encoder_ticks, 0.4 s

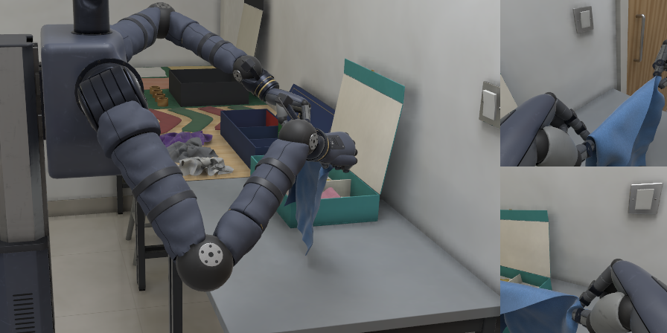R joints 24 38 -20 122 52 -57 47, 530 -104 1064, 14 69 -71, 96 7 26, 0, tips 15 39 125, 17 52 126, 6 45 63, -10 43 56, -22 42 51. L joints 107 57 -120 116 73 -16 57, 526 106 1061, -1 -54 -84, -91 35 -21, 0, tips 16 -41 123, 17 -56 124, 6 -45 63, -10 -43 56, -22 -42 51. Torso joints 741. Base. Camera -38 -1567 1556, 25 92 -31, 97 -25 2
2323,2479,1818,3438,2635,1396,2579,0,15,39,125,17,52,126,6,45,63,-10,43,56,-22,42,51,3270,2699,683,3368,2883,1861,2701,0,16,-41,123,17,-56,124,6,-45,63,-10,-43,56,-22,-42,51,741,0,0,2048

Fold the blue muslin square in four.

2433,2472,1778,3474,2560,1279,2610,0,17,57,119,19,36,120,6,45,63,-10,43,56,-22,42,51,3076,2733,817,3366,2671,1872,2938,0,16,-50,119,18,-46,121,6,-45,63,-10,-44,55,-22,-42,52,741,0,0,2048
